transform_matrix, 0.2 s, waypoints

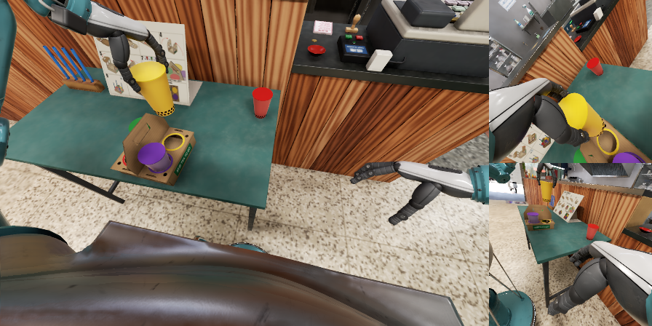R 324 -255 172, -34 41 -85, 77 64 0, 91, tips 15 -7 124, 21 100 125, 4 100 125. L 464 301 309, -1 3 -100, -96 28 2, 69, tips 16 -6 124, 22 -90 125, 4 -90 125. Base. Camera 148 12 533, 50 10 -86, 20 -98 0
right matrix: -0.543 0.770 -0.335 0.324 0.653 0.638 0.409 -0.255 0.529 0.003 -0.849 0.172; gripper: 0.091; thumb: 0.015 -0.007 0.124; index: 0.021 0.100 0.125; middle: 0.004 0.100 0.125
left matrix: -0.285 -0.959 -0.009 0.464 -0.958 0.284 0.032 0.301 -0.028 0.018 -0.999 0.309; gripper: 0.069; thumb: 0.016 -0.006 0.124; index: 0.022 -0.090 0.125; middle: 0.004 -0.090 0.125
base: 0.000 0.000 0.000

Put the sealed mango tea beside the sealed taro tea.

right matrix: -0.543 0.770 -0.335 0.323 0.653 0.638 0.409 -0.255 0.529 0.003 -0.849 0.172; gripper: 0.092; thumb: 0.015 -0.006 0.124
left matrix: -0.383 -0.924 -0.002 0.464 -0.922 0.382 0.069 0.302 -0.063 0.028 -0.998 0.231; gripper: 0.054; thumb: 0.018 -0.033 0.121; index: 0.020 -0.068 0.124; middle: 0.004 -0.083 0.124
base: 0.000 -0.001 0.000
